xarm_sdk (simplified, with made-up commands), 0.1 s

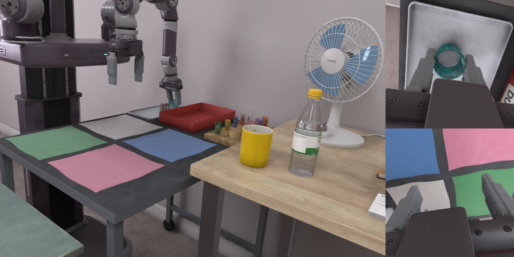R 349 -12 245, 0 0 -100, 0 -100 0, 94. L 58 563 38, -1 27 -96, 100 1 0, 44. Base. Camera 1158 -701 421, -58 76 -30, 78 62 7
right.set_servo_cartesian([349.5, -12.2, 245.1, 179.9, 0.1, 0.0])
right.set_gripper_position(850)
left.set_servo_cartesian([58.5, 562.7, 38.5, -179.7, -15.6, 90.3])
left.set_gripper_position(400)
base.move(0.0, 0.0, 0.0)

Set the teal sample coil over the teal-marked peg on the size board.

right.set_servo_cartesian([349.5, -12.3, 245.1, 179.9, 0.1, 0.0])
left.set_servo_cartesian([58.7, 562.6, 42.4, -179.7, -15.6, 90.3])
left.set_gripper_position(374)
base.move(0.1, -0.1, 0.0)
